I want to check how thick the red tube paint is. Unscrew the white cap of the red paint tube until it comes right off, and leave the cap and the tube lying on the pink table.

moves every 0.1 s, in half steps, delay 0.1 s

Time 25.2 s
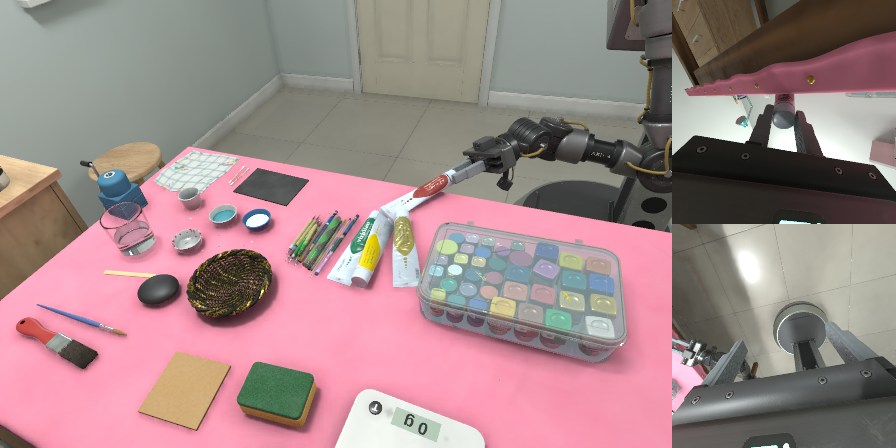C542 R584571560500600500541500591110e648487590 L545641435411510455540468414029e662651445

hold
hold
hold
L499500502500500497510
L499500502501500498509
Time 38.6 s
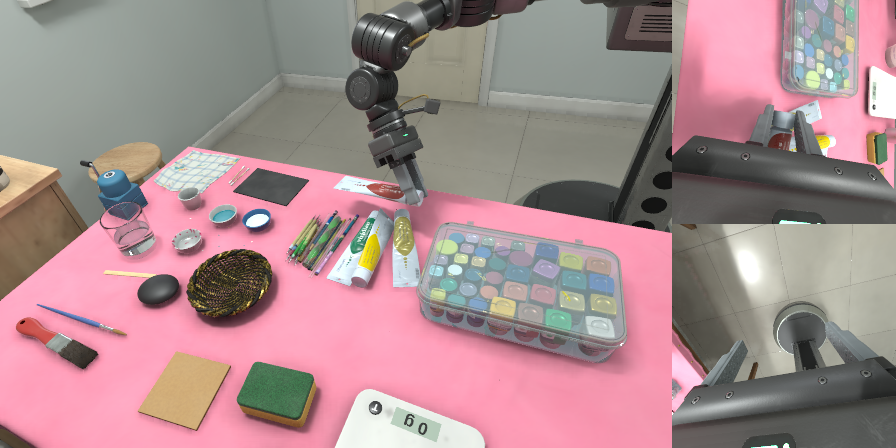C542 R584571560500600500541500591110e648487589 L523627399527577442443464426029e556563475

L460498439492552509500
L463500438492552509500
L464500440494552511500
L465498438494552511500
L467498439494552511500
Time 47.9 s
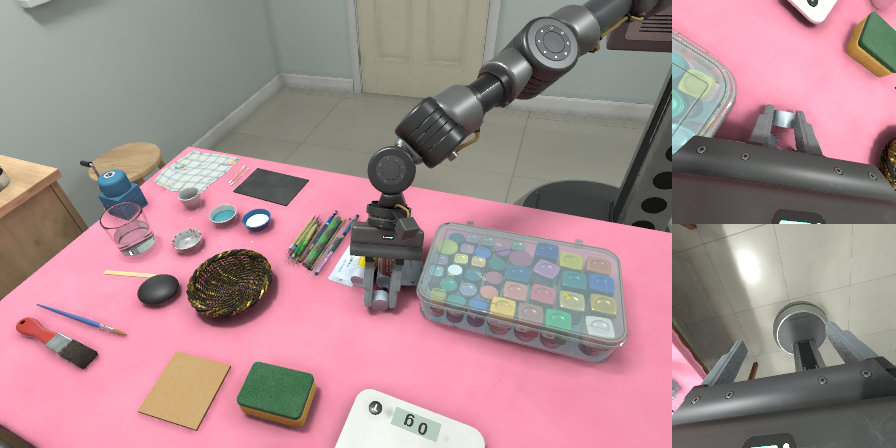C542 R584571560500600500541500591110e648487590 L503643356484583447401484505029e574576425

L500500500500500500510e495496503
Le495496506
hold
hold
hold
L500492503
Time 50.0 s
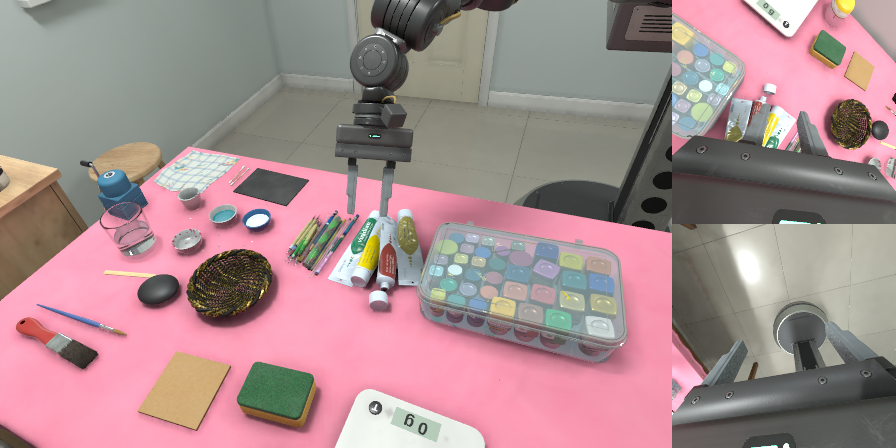C542 R584571560500600500541500591110e648487589 L501609374484583447401484505039e561547452

hold
hold
hold
hold
hold
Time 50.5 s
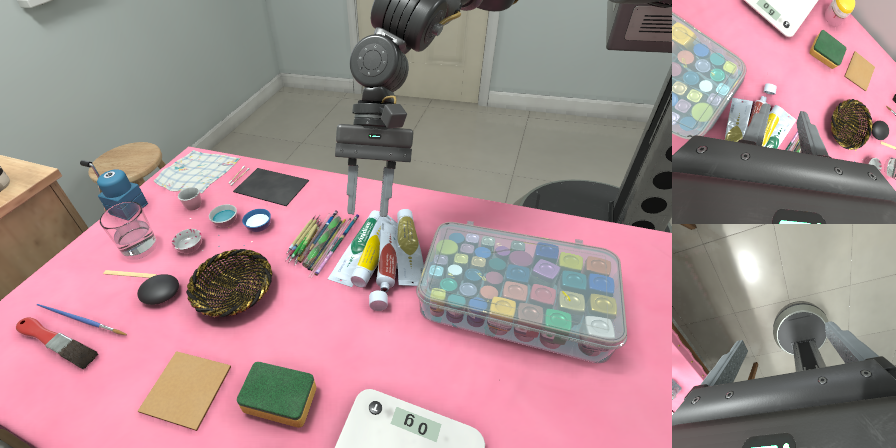C542 R584571560500600500541500591110e648487590 L501609374484583447401484505039e561547452

hold
hold
hold
hold
hold
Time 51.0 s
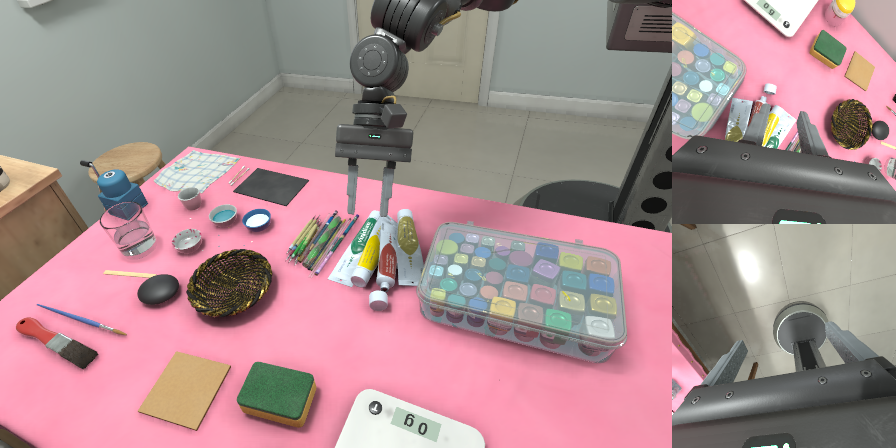C542 R584571560500600500541500591110e648487590 L501609374484583447401484505039e561547452

done
